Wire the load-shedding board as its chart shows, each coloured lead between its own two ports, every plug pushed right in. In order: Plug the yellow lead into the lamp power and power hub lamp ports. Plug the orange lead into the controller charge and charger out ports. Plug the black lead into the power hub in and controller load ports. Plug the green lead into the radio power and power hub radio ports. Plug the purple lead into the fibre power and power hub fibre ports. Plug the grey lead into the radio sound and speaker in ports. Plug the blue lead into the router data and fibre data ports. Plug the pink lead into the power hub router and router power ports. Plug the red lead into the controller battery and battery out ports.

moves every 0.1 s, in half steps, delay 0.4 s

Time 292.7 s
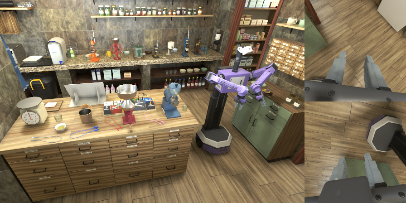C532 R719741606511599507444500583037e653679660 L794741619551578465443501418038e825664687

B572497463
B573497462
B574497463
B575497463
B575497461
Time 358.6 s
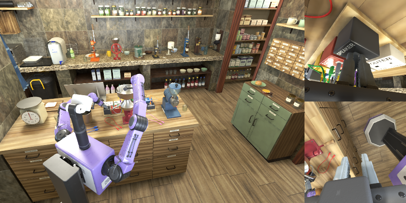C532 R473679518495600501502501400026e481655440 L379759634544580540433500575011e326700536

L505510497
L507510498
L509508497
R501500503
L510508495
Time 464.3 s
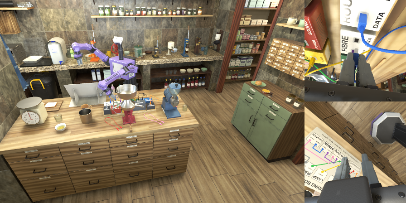C532 R282688760506600497539500592027e299658838 L398755670553584512478500598011e422692726

hold
L502502501
L503506499
L503510499
L503512499
L502512501
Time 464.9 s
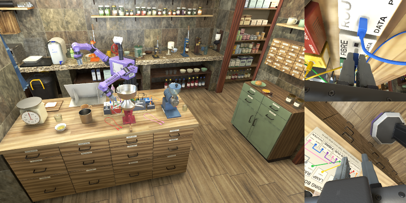C532 R282688760506600497539500592027e299658838 L398758670553584512478500598011e423693725

L502512501
L502512501
L500514500
L500514500
L500516500
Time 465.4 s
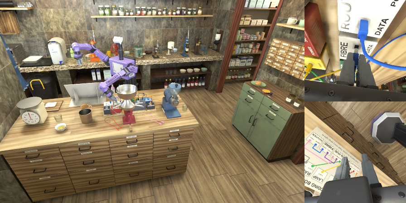C532 R282688760506600497539500592027e299658838 L399759670553584512478500598011e424694725

L500520500502500501500
L500526500
L500530500
L501502496502500501500
L501502496501500503500
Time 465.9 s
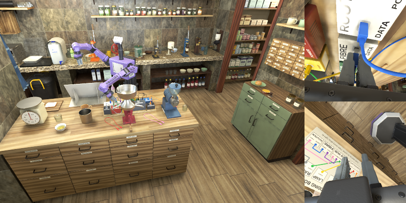C532 R282688760506600497539500592027e299658838 L399761670554584511478501598011e423695725

hold
hold
hold
hold
L500502500
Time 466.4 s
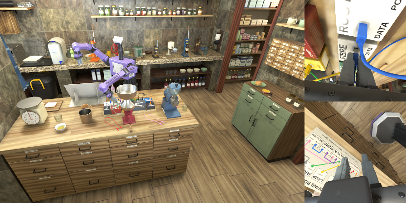C532 R282688760506600497539500592027e299658838 L399761670555583512478501598011e422696725

L498500499501500503500
hold
L498504499
L498510499
L498514499
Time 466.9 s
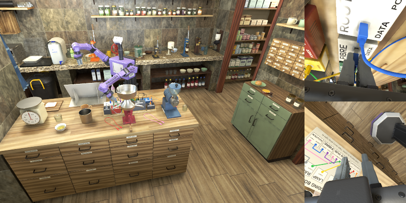C532 R282688760506600497539500592027e299658838 L399761670554584512478500598011e423696725

L500518500
L502518501
L502518501
L502520501
L500522500
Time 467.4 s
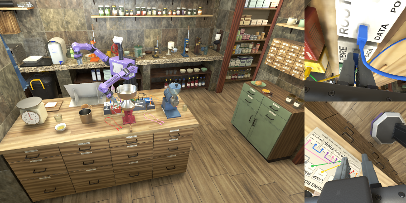C532 R282688760506600497539500592027e299658838 L398762670553584512478500598011e423696725

L500526500
L500526500
L502528501
L501502498500500500500
L501502498502500501500
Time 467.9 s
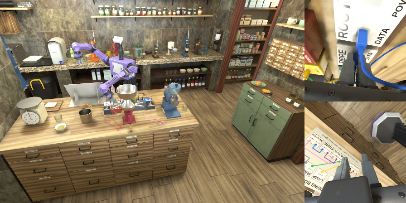C532 R282688760506600497539500592027e299658838 L398764670553584512478500597011e422697724

hold
hold
hold
hold
L502502501500500500516
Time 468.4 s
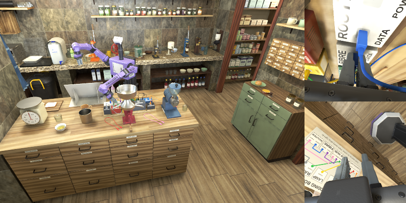C532 R282688760506600497539500592027e299658838 L398764670553584512478500597011e422698724

hold
hold
hold
L499496502
L494488500
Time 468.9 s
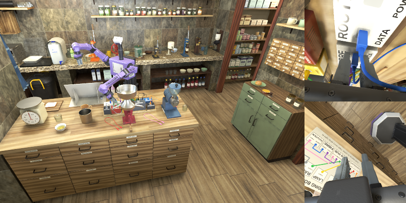C532 R282688760506600497539500592027e300658838 L398764670553584512478500597022e422698724

L489474496
L480448492
L479424487
L493396481
L513378477499498502500
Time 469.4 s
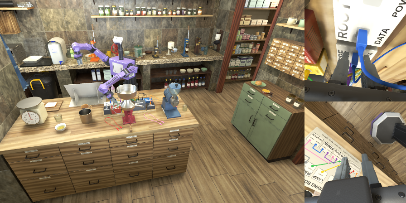C532 R282688760506600497539500592027e299658838 L398763670553584512478500597027e423697724

L541378477493488508500
L563388478487476515500
L579404481481464519500
L586416485479456521511
L589424490477452520500
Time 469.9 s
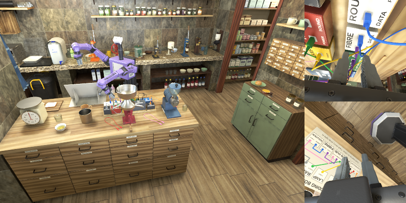C532 R282688760506600497539500592027e299658838 L396748667553584512477500597027e417694727

L588426492478450518500
L588430494478450518500
L588432494478448516500
L588436492478448516500
L591438491477446514500
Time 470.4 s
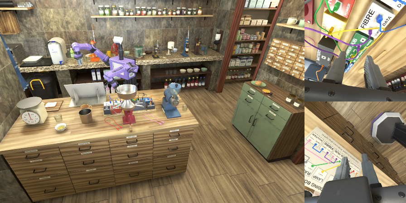C532 R282688760506600497539500592027e299658838 L413727663537592512451508587038e434681727

L591442491477446512500
L592446489477444512500
L592452487478444510500
L595458484476442509500
L596464482477442507500
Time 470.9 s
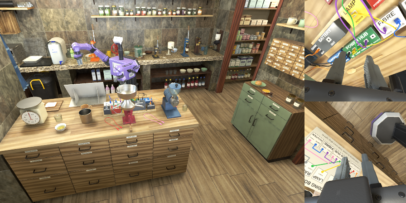C532 R282688760506600497539500592027e299658838 L431713661522597507422513561038e453674731

L596472480477442507500
L598480476475442505500
L597490472475442505500
L596504467475442505500
L594516462476442503500
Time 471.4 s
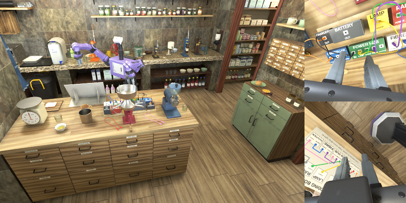C532 R282688760506600497539500592027e299658838 L450704658514599499404513523038e466673735

L591534457474444502500
L588548454475446500500
L582566452475450500500
L577578449477452501500
L570594449479458502500
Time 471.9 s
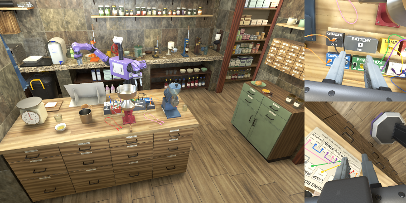C532 R282688760506600497539500592027e299658838 L470704651513598487402510480038e475676737

L564606451481464500500
L552622453485474500500
L543634455
L533642460
L528646465496498499500
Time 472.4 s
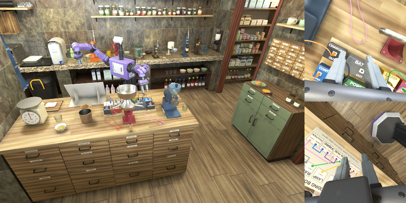C532 R282688760506600497539500592027e299658838 L486718641518596477415503447038e481685736

L523648474
L519642481
L514620490
L510596495
L505572497
